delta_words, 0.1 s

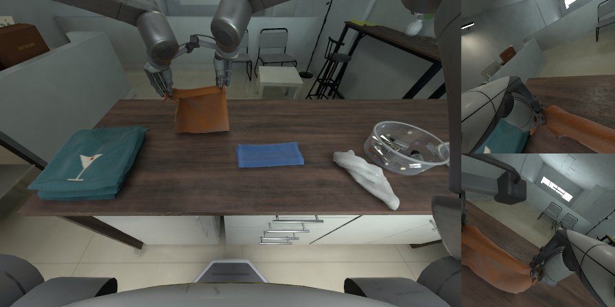R -38 262 581, -9 99 8, -3 -8 100, 0, tips 17 40 134, 25 55 136, 4 52 135, -11 51 131. L -245 295 579, 0 99 12, 72 9 -69, 0, tips 16 -38 135, 25 -54 136, 8 -55 138, -11 -51 131. Base. Head 0 49. Camera 1378, 0 75 66, 100 0 0

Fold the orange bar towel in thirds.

R right 2 down 14 near 19 tipaway 0t506542478i493475487m502488493r500500500 L down 14 near 18 tipaway 0t506454476i493525487m497516491r500500500 B500500500 E500500
